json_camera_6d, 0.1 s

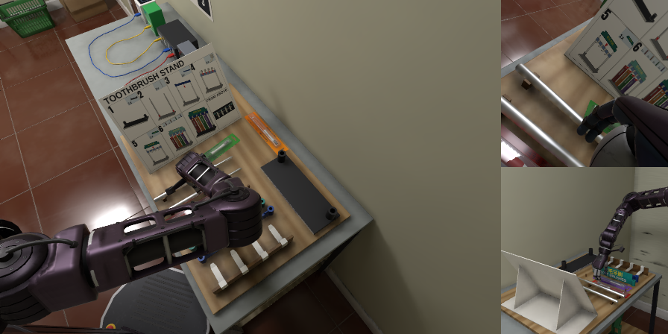R -177 60 899, 18 64 75, -50 -60 62, 40, tips 13 13 104, 20 66 105, 5 66 105, -8 34 56, -18 33 51. Base. Camera 893, -4 -51 -86
{"arm": {"position": [-0.177, 0.060, 0.899], "rotation": [-0.845, 0.489, -0.216, -0.504, -0.596, 0.625], "gripper": 0.040, "thumb": [0.013, 0.013, 0.104], "index": [0.020, 0.066, 0.105], "middle": [0.005, 0.066, 0.105], "ring": [-0.008, 0.034, 0.056], "little": [-0.018, 0.033, 0.051]}, "base": [0.000, 0.000, 0.000]}

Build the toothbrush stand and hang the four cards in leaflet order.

{"arm": {"position": [-0.184, 0.069, 0.914], "rotation": [-0.832, 0.491, -0.258, -0.524, -0.545, 0.654], "gripper": 0.040, "thumb": [0.013, 0.013, 0.104], "index": [0.020, 0.066, 0.105], "middle": [0.005, 0.066, 0.105], "ring": [-0.008, 0.034, 0.056], "little": [-0.017, 0.033, 0.050]}, "base": [0.000, 0.000, 0.000]}
